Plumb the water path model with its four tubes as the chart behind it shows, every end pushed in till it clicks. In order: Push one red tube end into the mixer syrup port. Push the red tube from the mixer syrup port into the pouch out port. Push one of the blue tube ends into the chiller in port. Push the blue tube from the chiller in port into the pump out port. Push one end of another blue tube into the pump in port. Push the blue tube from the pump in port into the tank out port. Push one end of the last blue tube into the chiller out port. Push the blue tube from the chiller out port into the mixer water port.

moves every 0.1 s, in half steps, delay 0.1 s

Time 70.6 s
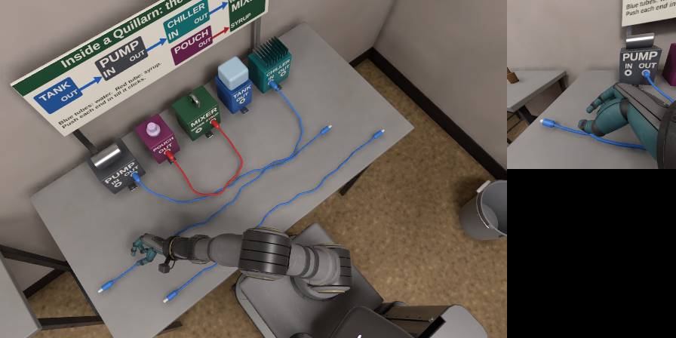C569 R426771287436561453441500581009t513524604i513555605m505537562e511678277

B500524500
B500536500
B500538500
B500527500
hold
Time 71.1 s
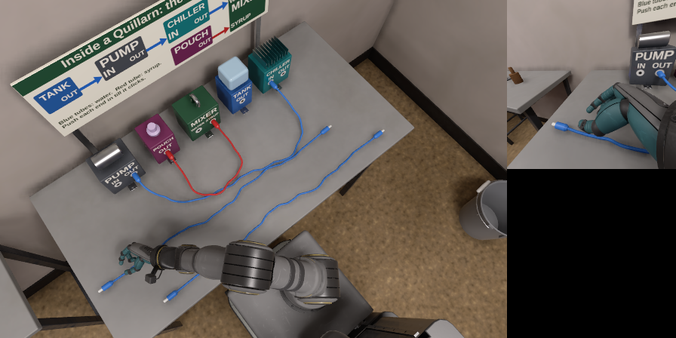C569 R417771279436561453441500581009t513524604i513555605m505537562e502678270

hold
hold
hold
hold
hold
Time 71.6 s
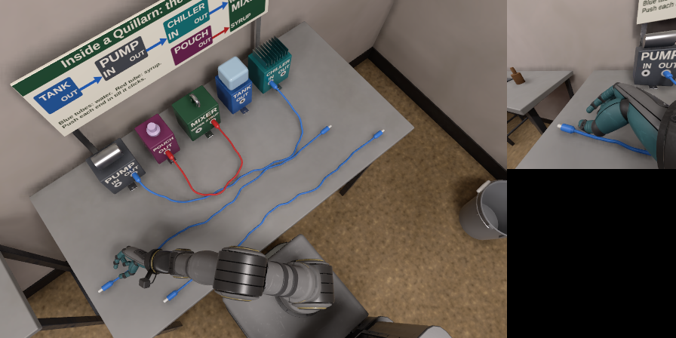C569 R415771278436561453441500581009t513524604i513555605m505537562e500678268

hold
R498506500
R494514496
R488528490
R482540486502498498500
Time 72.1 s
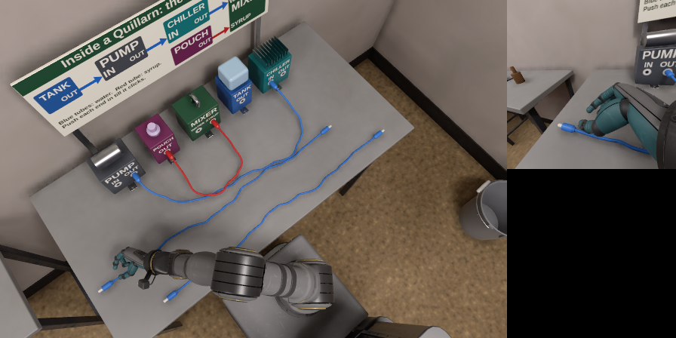C569 R414773277436561453441500581009t513524604i513555605m505537562e498679268

R478548483
R475554481
R476550483
R480544485
R484532490
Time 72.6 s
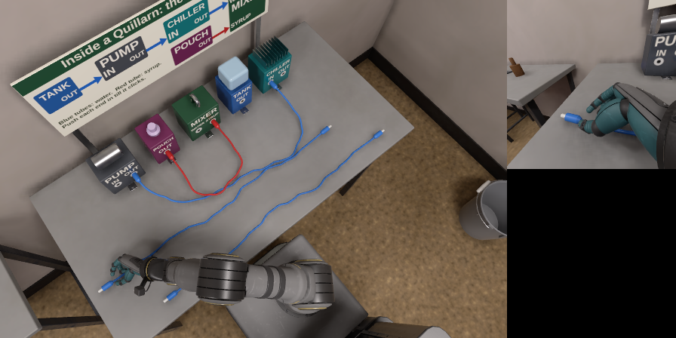C569 R410782274437562453440500580009t513524604i513555605m505537562e492685267

R490520492
hold
hold
hold
Rt499502500i500498500
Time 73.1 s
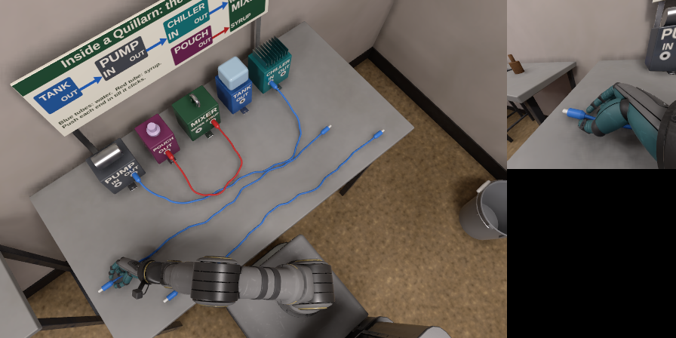C569 R408786272437562453440500580008t513524604i513554605m505537562e489689266

Rt499504500i500496500
R500502500
Rt499504500i500495500
Rt499504500i500495500
Rt499504500i500495500
Rt499504500i501494500
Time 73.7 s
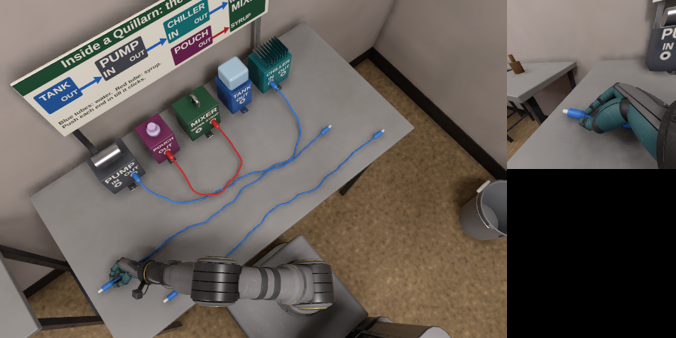C569 R408786272437562453440500580001t514529605i513549606m505536562e488689266

Rt500504498i501495498
Rt500513495i502487494m500500498
Rt501521491i504479490m500500497
R502500502t500517494i503483493
R502492502t500518494i503482493m500500497
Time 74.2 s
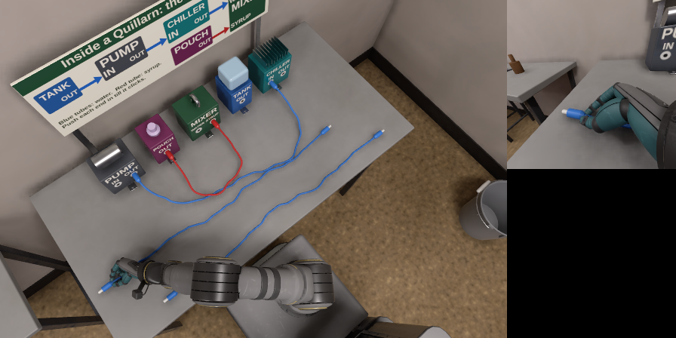C569 R408786272437562453440500580000t514531604i514546605m505537560e488689266

R502484504t500512497i502488496
R502468506500504500500t499508498i500492497m500500498
R504456512500510500500
R509444520502520500500
R513440528502530500500
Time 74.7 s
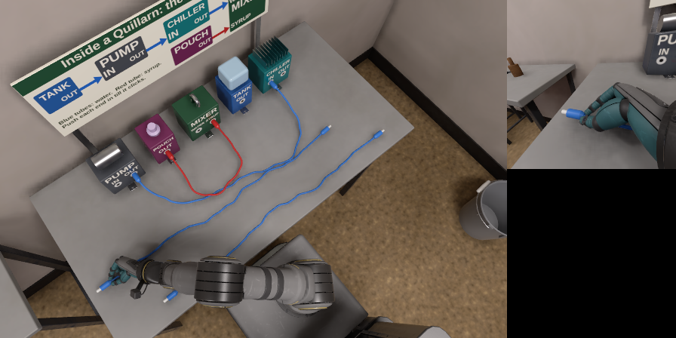C569 R408781273436562455442500582000t514531605i513547606m505537557e491686266

R515438536500538500500m500500499
R517442542500546498500e543466457
R519448548500550498500e537474455
R521458549500550498500e531484455
R521470555500550500500
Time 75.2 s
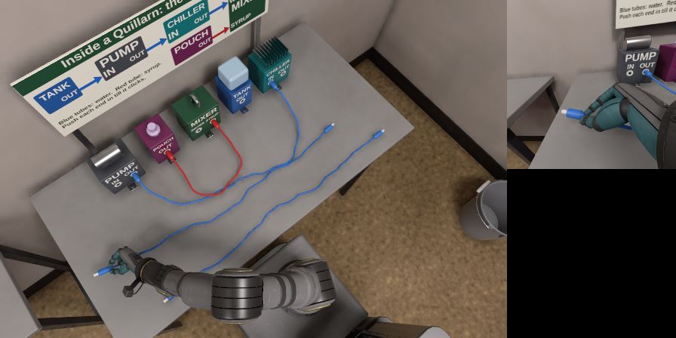C569 R411769282426563477470500596000t514531605i513547606m505537557e500678257

R522482559500552500500m500500501
R522494563500552500500
R524502567500552498500
R524508569500552498500
R524508569500552498500m500500499
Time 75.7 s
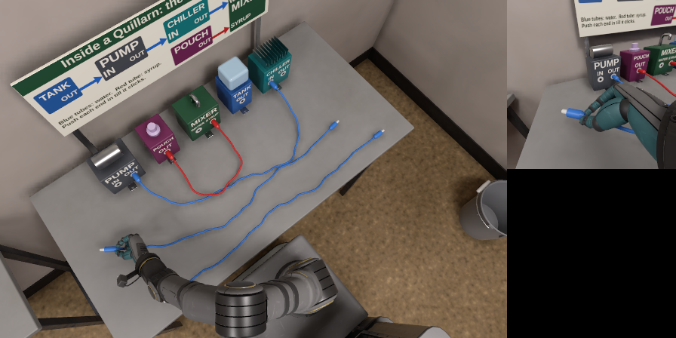C569 R415767294422563501501500600000t514531605i513547606m505537557e501679253

R524510569500552498500
R524508571498552498500
R522508571498552500500
R522506569500552500500
R516508566500552500500
